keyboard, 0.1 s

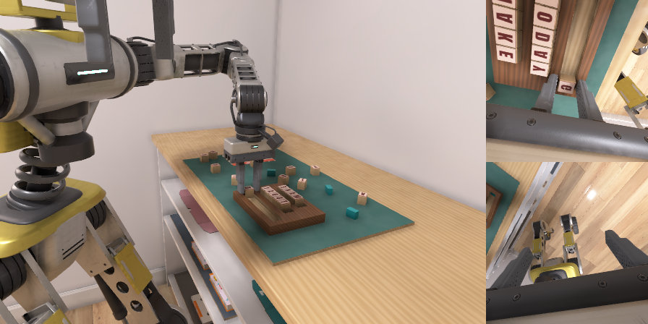R -110 4 360, 0 100 0, -26 0 -97, 110. L 19 317 721, 0 100 0, -91 0 -42, 30. Base. Camera 365, 1 33 94, 100 -2 0

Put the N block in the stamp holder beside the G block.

L> d1 r6 w1 q1
